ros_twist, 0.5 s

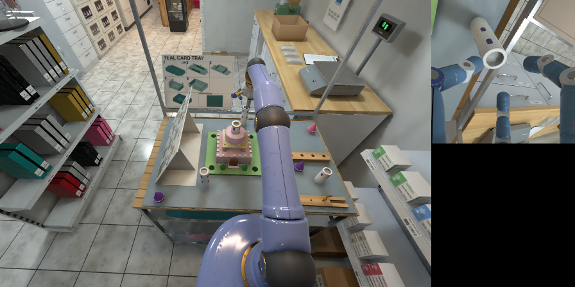R 798 10 191, 39 -2 -92, 92 -2 39, 53, tips 0 -34 147, 30 18 147, -30 17 146. Base. Camera 18 153 758, 64 2 -77, 3 -100 0

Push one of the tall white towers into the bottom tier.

twist: {linear: {x: 0.004, y: -0.001, z: -0.013}, angular: {x: 0.00, y: 0.00, z: -0.01}}
gripper: {position: 0.053}
thumb: {thumb_x: 0.000, thumb_y: 0.000, thumb_z: 0.000}
index: {index_x: 0.000, index_y: 0.000, index_z: 0.000}
middle: {middle_x: 0.000, middle_y: 0.000, middle_z: 0.000}
cmd_vel: {linear: {x: 0.000, y: 0.000}, angular: {z: 0.000}}
